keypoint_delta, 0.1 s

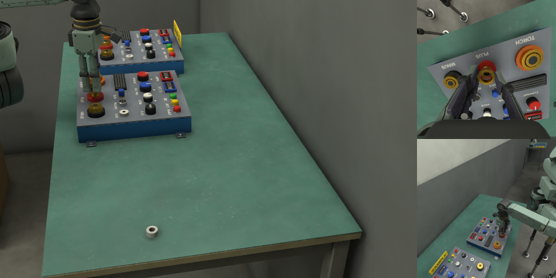R -291 565 1199, 0 100 -1, 10 0 99, 32. Base. Camera 664, 0 52 85, 100 -1 0

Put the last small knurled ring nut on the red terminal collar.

R500501500503500532497500468 B500500500
